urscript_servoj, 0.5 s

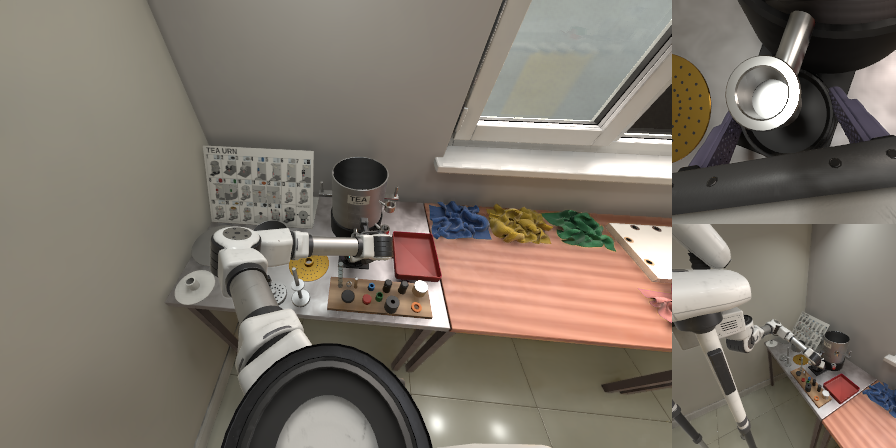R joints -34 78 115 110 146 81 -111, 749 -113 33, 54 20 -82, 35 -94 0, 89. Torso joints 674. Base. Camera 248 -6 744, 67 -5 -74, -8 -100 0
servoj([-0.6010, 1.3554, 2.0135, 1.9140, 2.5508, 1.4167, -1.9291])
rq_move(49)
set_torso([0.674])
set_base([0.000, 0.000, 0.0000])

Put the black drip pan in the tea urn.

servoj([-0.5971, 1.3494, 2.0169, 1.9015, 2.5486, 1.4103, -1.9239])
rq_move(14)
set_base([0.000, 0.000, 0.0001])
